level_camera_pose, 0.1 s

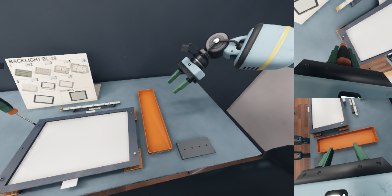R 119 276 361, -64 76 -11, -18 -1 98, 62. L -549 290 245, 0 100 1, 84 0 -54, 29. Base. Head -10 45. Camera 492, 0 70 71, 100 0 0
R530569340436576489482499598062 L363572311500600501584500446029 B500500500 E500500

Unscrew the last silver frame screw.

R530569340437577489482499598062 L362573312500600501548500412000
